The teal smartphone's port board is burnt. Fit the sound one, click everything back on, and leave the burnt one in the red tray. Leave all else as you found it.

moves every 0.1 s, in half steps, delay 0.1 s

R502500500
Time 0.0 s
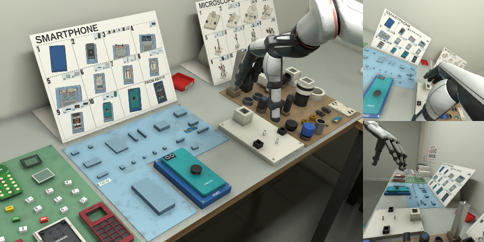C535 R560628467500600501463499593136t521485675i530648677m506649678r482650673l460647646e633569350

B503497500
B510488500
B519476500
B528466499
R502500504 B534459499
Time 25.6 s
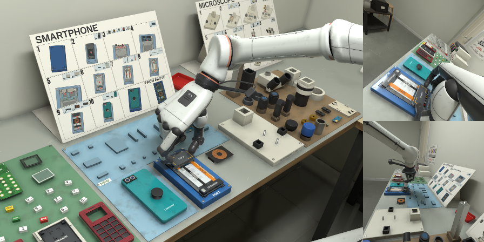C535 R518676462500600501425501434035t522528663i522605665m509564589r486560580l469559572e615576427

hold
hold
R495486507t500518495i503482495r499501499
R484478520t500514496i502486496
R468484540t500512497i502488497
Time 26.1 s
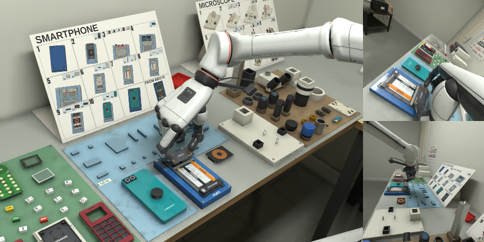C535 R517673463500600501425501434035t522528663i522605665m509564589r486561579l469559572e615576427

R454498555t500510498i501490498
R440512565t500508498i501492498
R439524567500498502500t500507498i501493498
R446532560
R461534548t500506499i501494499
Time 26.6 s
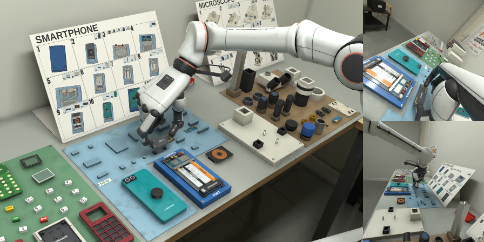C535 R502676479501600500426501433036t521528663i522605665m509564589r485561579l469559572e602586439

R475530529
R487524513i501495499
R496516504t500505499
R502510500m500499501r500500501
Rl501500501
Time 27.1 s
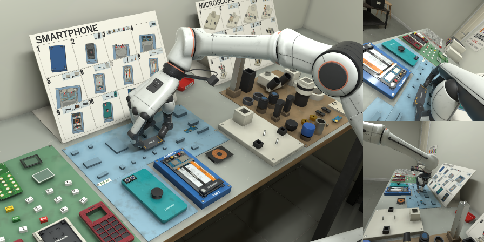C535 R497683484500600500426500433036t521528663i522605665m509564589r485561579l469559572e595595445

R502500500
Rm500500501
Rt501505499
Rt500504499i500497499
Rt500501500i500499500
R504498500t500499501i500501501m500500499
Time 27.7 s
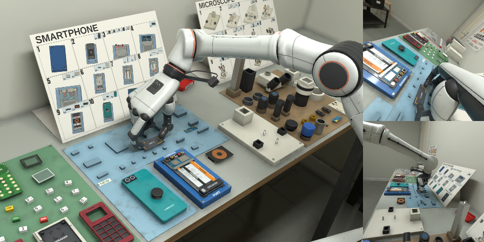C535 R497684485500600501426500433035t521528663i522605665m509564590r486561580l469559573e596595445

R504496500t500498503i500501503
R502494500t500498504i500502504
R502492500
R502490500
R502482500
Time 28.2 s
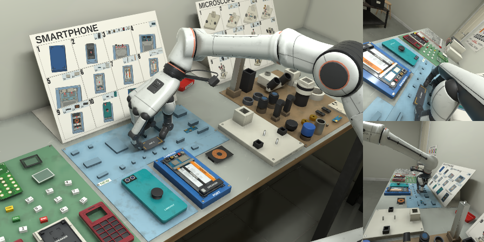C535 R498683485500600501426500433039t521525667i522607669m509564590r486561580l469559573e596595445

R504476496t500500499i500500499m500499507r500497504l500500503
R516474484m500499508r500496505l501497507
R529476469m500500509r501498509l500498505
R545476451i499500500m500500508r500499507l501496505
R558478436m500499507r500500506l501498504
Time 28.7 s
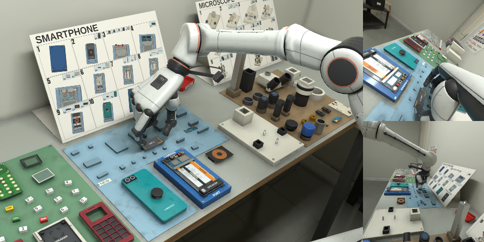C535 R501678481499600501426500433038t521526667i522607668m509562598r486557586l469557579e599590442

R567480427l501498504
R568484424m500500502r500500503
R572486422498500498500l500501502
R572488424m500500501
R570492424
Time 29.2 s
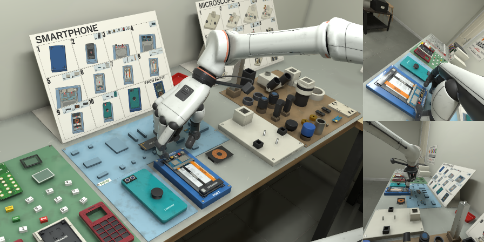C535 R517674462499600501426500433038t521526667i521607668m509562605r486557594l470555584e616575427

R568496424
R563502431
R554508442
R540512458
R524514475
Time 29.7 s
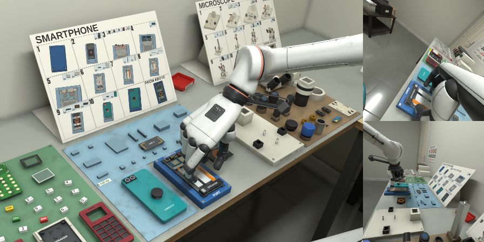C535 R534674443499600501425500433037t521526667i521607668m509562605r486557594l470556584e633569412

R511510489
R504502498498500498500
hold
hold
R502502500
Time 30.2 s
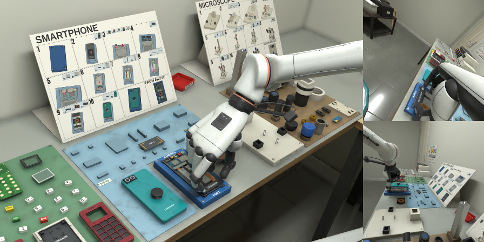C535 R537676440500600500426500433037t521526667i521607668m509562605r486557594l470556584e635568411

R502504500
R502506500
R502508500t500502496i500498496
R502508500t500505499i501495499m500500499r500500499l501500499
R502506500t500501497i500499497m499500500r500501500l501500500
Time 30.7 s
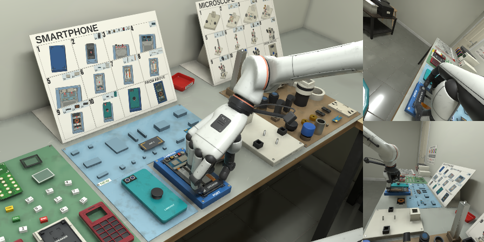C535 R537678440500600500426500433036t521526666i521607667m509562605r486557594l470556584e634568411

Ri500500499
Rt501502495i501499495
Rt501505497i501496499
Rt501512498i502488498m501500496r500500496l500500498
Rt502520497i503480496l500500496
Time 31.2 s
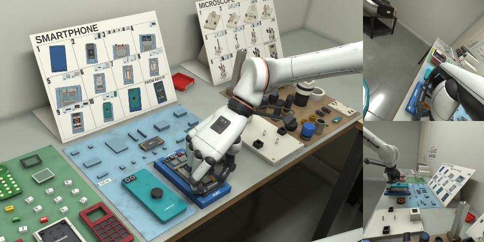C535 R537679440500600500426500433035t522528661i522606663m508562605r486558594l470556584e633568412

Rt502523494i503477493m501500495r500500496l501500496
R502500500m500500495r500500496l501501496
R502498500r500500496l501501496
R502496500m500500496r500501496
Rm500500496r500501496l500501497
